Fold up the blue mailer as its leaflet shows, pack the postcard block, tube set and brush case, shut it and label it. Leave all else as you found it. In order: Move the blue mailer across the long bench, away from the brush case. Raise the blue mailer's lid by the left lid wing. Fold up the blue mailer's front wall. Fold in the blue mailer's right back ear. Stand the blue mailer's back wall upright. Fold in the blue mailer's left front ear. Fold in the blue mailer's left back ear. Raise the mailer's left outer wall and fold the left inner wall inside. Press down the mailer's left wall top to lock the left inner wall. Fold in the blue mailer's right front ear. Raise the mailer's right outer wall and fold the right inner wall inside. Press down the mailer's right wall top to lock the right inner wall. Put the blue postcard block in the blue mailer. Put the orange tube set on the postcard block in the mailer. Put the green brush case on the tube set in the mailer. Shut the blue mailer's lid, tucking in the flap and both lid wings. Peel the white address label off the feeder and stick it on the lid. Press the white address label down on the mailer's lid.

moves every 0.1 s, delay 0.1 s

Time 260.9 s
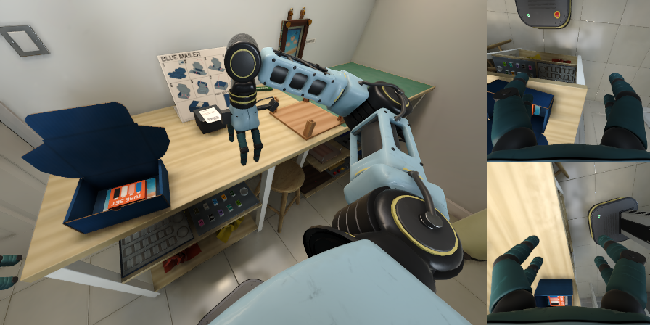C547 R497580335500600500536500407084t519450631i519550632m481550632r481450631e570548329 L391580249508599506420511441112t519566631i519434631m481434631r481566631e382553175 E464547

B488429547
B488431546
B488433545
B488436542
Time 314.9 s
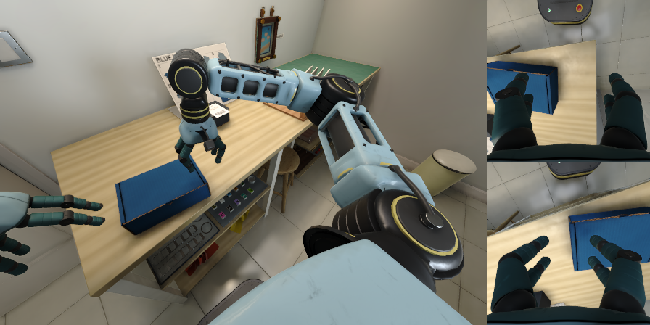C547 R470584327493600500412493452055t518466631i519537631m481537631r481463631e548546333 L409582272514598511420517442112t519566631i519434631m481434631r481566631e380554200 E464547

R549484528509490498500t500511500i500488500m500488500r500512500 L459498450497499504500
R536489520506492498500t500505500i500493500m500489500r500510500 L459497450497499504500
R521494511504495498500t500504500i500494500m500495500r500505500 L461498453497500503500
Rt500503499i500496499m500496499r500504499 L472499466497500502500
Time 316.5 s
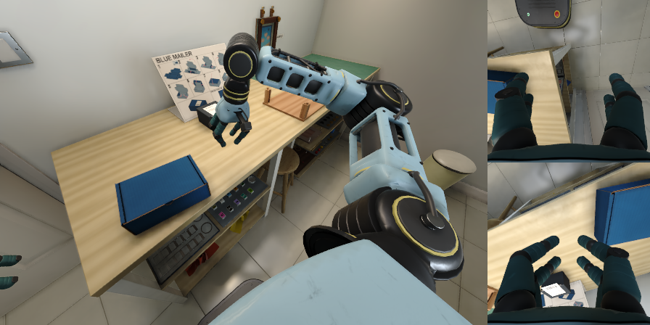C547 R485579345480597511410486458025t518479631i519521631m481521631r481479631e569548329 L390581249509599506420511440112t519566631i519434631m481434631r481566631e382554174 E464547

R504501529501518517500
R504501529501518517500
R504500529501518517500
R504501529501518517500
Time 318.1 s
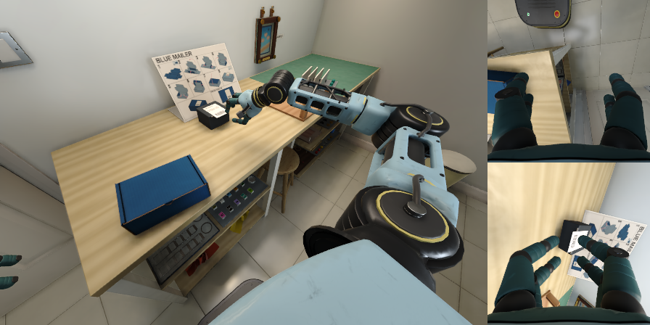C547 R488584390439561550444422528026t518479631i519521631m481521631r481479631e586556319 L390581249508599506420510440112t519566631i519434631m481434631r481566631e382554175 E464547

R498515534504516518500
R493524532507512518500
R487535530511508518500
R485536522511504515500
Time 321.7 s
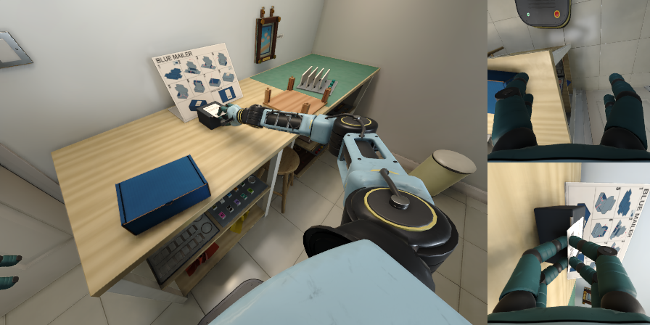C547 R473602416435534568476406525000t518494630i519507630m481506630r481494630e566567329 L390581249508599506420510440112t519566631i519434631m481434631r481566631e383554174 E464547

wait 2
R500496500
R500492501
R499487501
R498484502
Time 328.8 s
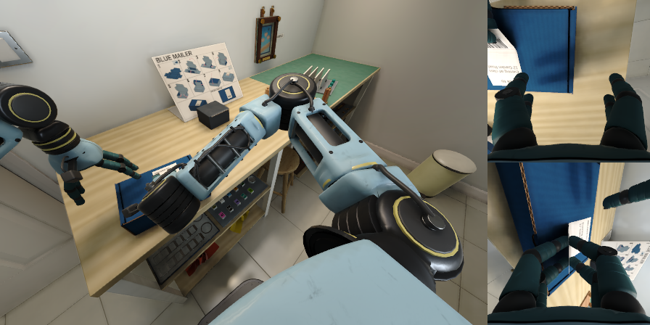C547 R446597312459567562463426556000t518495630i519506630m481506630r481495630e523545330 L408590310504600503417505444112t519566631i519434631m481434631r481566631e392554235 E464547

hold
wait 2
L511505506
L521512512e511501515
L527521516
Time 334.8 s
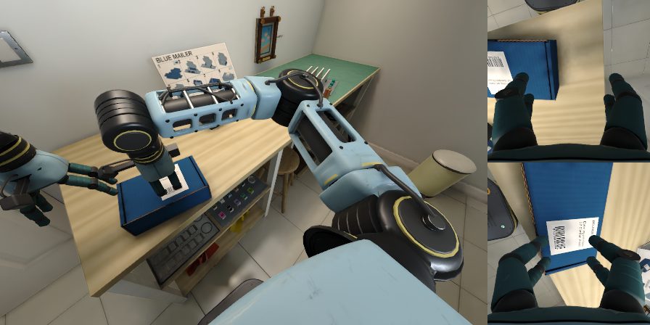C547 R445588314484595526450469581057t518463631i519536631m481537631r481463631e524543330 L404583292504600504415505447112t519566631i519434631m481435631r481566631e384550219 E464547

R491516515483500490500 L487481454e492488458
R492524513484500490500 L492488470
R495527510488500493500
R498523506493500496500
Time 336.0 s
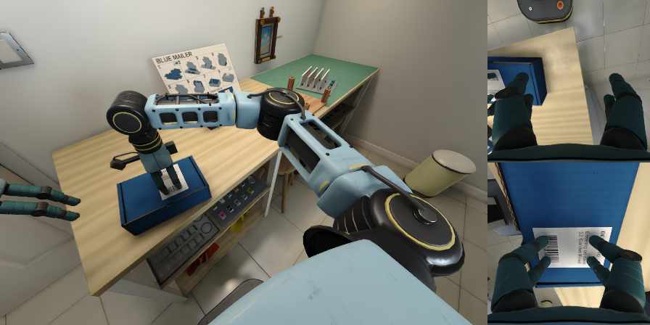C547 R441600321498600501447498585057t518463631i519537631m481537631r481463631e518551330 L399577276504600503415505447112t519566631i519434631m481434631r481566631e380547205 E464547

hold
Ri500501501m500501501
L500500501
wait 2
L500500501
Rm500501501
hold
Rt500499500
R501500500
R501488500
R509477500500500499500t500489500i500514501m500514501r500489501
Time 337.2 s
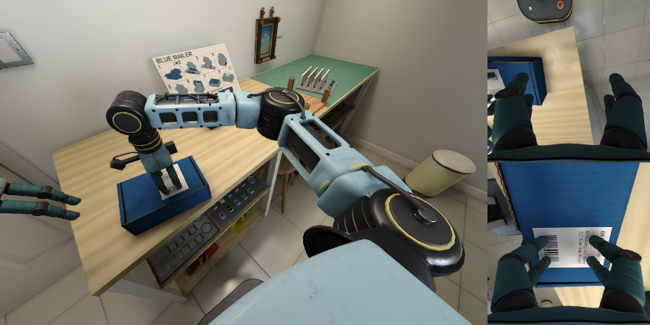C547 R441600321499600501447498585058t518463631i519537631m481537631r481463631e518551330 L399577277504600503415505447112t519566631i519434631m481434631r481566631e380547205 E464547

R524467501502500501500i500513500m500513500r500489500
R539465501505500503500i500509499m500509499r500491500
R549468502506500504500
R553473503507500504500e550487508
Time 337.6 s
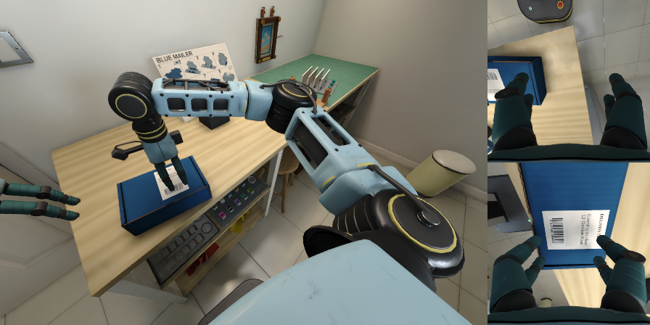C547 R447592321498600503447496585079t518453631i519548632m481548632r481454631e524547331 L399577276505600503415505447112t519566631i519434631m481434631r481566631e381547204 E464547

R555478505507500503500
R557482505506500503500i500499500
R558485505506500503500m500499500
R559487505506500503500
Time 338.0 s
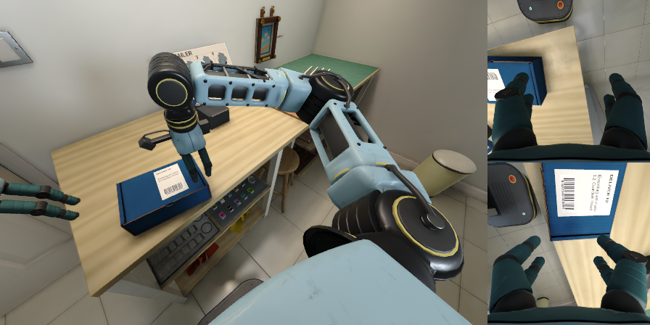C547 R466583323492599512448486584080t518452631i519548631m481549631r481452631e541544333 L399577276505600503415505447112t519566631i519434631m481434631r481566631e381547204 E464547

R559488506506500503500
R559488506506500503500
R559488506506501503500
R549490504505501502500
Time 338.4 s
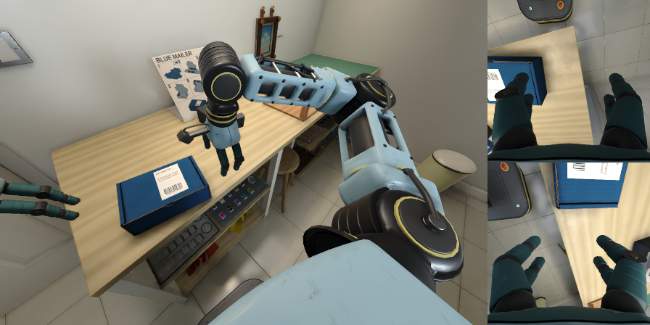C547 R485579325487597519448478583080t518452631i519548631m481548631r481452631e561545331 L399577276505600503415505447112t519566631i519434631m481434631r481566631e380547204 E464547

R531493502
hold
hold
R501500499
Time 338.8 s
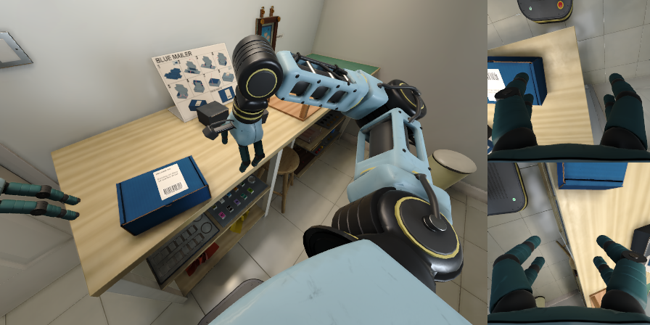C547 R494576327486596522449474582080t518452631i519548631m481548631r481452631e574547326 L399577276504600503415505447112t519566631i519434631m481434631r481566631e380547204 E464547

hold
hold
hold
hold
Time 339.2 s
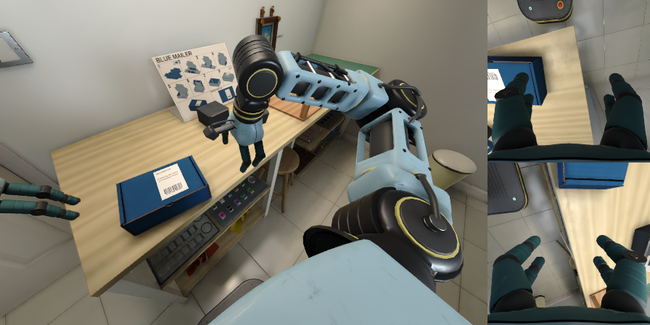C547 R495576326486597522449474582080t518452631i519548631m481548631r481452631e574547326 L399577276504600503415505447112t519566631i519434631m481434631r481566631e380547204 E464547

hold
hold
hold
hold
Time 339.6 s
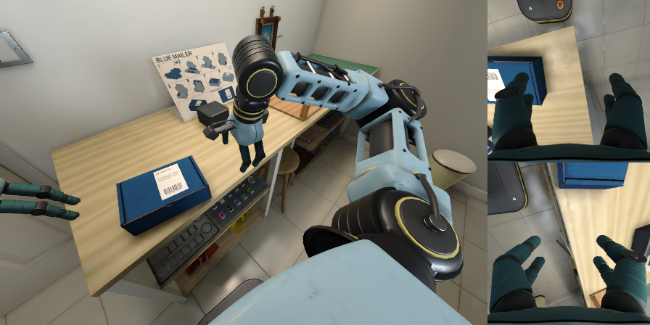C547 R495577326486597522449474582080t518452631i519548631m481548631r481452631e574547326 L399577276504600503415505447112t519566631i519434631m481434631r481566631e380547204 E464547

hold
hold
hold
hold
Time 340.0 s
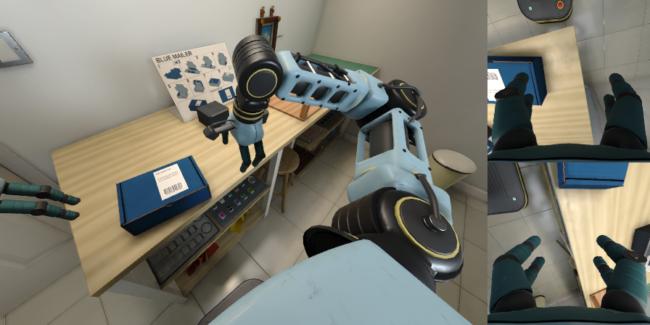C547 R495577326486597522449474582080t518452631i519548631m481548631r481452631e574547326 L399577276504600503415505447112t519566631i519434631m481434631r481566631e380547204 E464547

done
